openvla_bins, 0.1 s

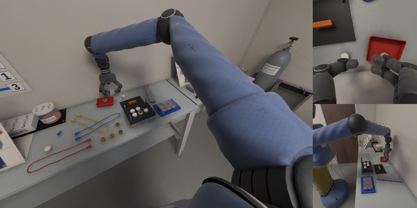R -339 -84 883, -2 73 69, -95 20 -24, 31, tips 0 -28 158, 15 26 160, -15 26 160. Base. Camera 591, 0 -75 -66

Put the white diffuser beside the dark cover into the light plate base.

143 125 134 127 125 125 52 128 128 128 128 128 128 128 128 128 128 128 128
